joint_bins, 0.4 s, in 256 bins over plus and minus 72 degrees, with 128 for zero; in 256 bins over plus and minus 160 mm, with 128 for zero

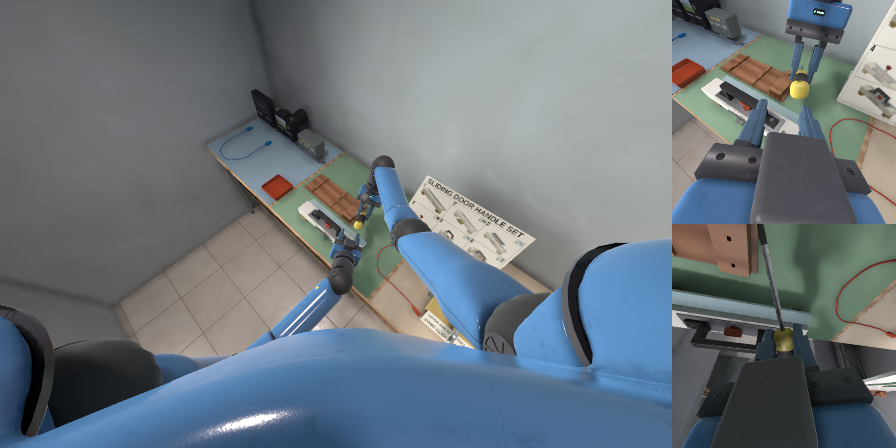R joints 1 40 45 15 -101 27, 594 -169 912, -28 26 -92, -48 -87 -10, 26. L joints -51 -5 99 -47 -44 42, 478 -94 960, 86 -26 -43, -36 -92 -17, 47. Torso joints 774. Base. Camera 99 -7 1684, 51 -5 -86, -10 -100 0

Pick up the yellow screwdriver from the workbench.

122 126 131 132 127 122 45 128 128 128 128 128 128 127 128 128 128 128
